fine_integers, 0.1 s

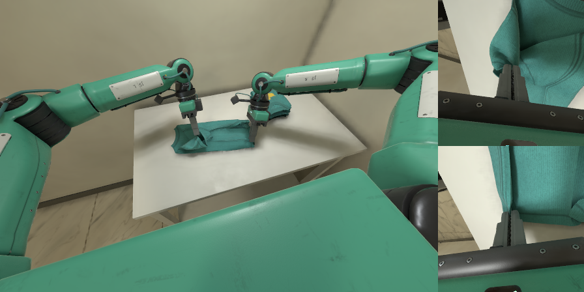R 448 -257 36, -40 22 -89, 88 -19 -44, 2. L 511 -48 79, -47 -5 -88, 87 -18 -45, 2. Camera 124 -22 530, 54 -16 -82, -29 -96 0
44797,-25724,3633,-21203,-16605,2546,240,51084,-4760,7946,-21485,-18087,5843,177

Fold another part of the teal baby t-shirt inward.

45263,-25873,3388,-20842,-16428,3432,80,52564,-5088,6912,-20953,-17524,6020,232
